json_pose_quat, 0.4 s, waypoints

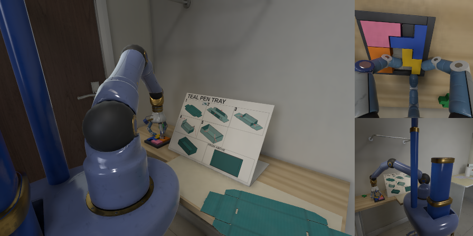R 431 450 16, 0 0 -100, 28 96 0, 33, tips 0 -33 134, 21 12 132, -15 8 132. Base. Camera -40 -386 439, 55 77 -32, 80 -59 -3
{"arm": {"position": [0.431, 0.450, 0.016], "rotation": [0.001, 0.142, 0.990, 0.000], "gripper": 0.033, "thumb": [0.000, -0.033, 0.134], "index": [0.021, 0.012, 0.132], "middle": [-0.015, 0.008, 0.132]}, "base": [0.000, 0.000, 0.000]}

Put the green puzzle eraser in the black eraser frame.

{"arm": {"position": [0.429, 0.448, 0.043], "rotation": [0.001, 0.170, 0.986, 0.001], "gripper": 0.058, "thumb": [0.000, -0.040, 0.143], "index": [0.031, 0.018, 0.138], "middle": [-0.031, 0.018, 0.137]}}
